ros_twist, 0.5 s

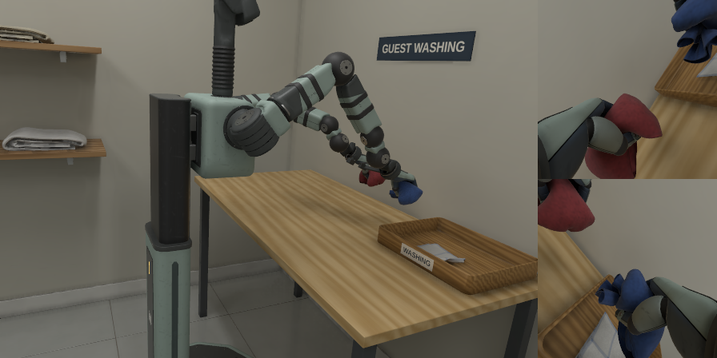R 615 -213 172, 27 0 -96, 96 2 27, 5, tips 14 34 102, 19 52 105, 3 52 105, -11 51 102. L 650 -20 172, 29 -7 -95, -92 25 -30, 6, tips 15 -33 102, 19 -53 106, 2 -49 105, -11 -46 103. Base. Camera -349 -1176 548, 42 87 -26, 90 -42 6

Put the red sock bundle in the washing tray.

right_twist: {linear: {x: 0.000, y: 0.000, z: 0.000}, angular: {x: 0.00, y: 0.00, z: 0.00}}
right_gripper: {position: 0.000}
right_thumb: {thumb_x: 0.000, thumb_y: 0.000, thumb_z: 0.000}
right_index: {index_x: 0.000, index_y: 0.000, index_z: 0.000}
right_middle: {middle_x: 0.000, middle_y: 0.000, middle_z: 0.000}
right_ring: {ring_x: 0.000, ring_y: 0.000, ring_z: 0.000}
left_twist: {linear: {x: 0.000, y: 0.000, z: 0.000}, angular: {x: 0.00, y: 0.00, z: 0.00}}
left_gripper: {position: 0.000}
left_thumb: {thumb_x: 0.000, thumb_y: 0.000, thumb_z: 0.000}
left_index: {index_x: 0.000, index_y: 0.000, index_z: 0.000}
left_middle: {middle_x: 0.000, middle_y: 0.000, middle_z: 0.000}
left_ring: {ring_x: 0.000, ring_y: 0.000, ring_z: 0.000}
cmd_vel: {linear: {x: 0.009, y: -0.033}, angular: {z: -0.002}}
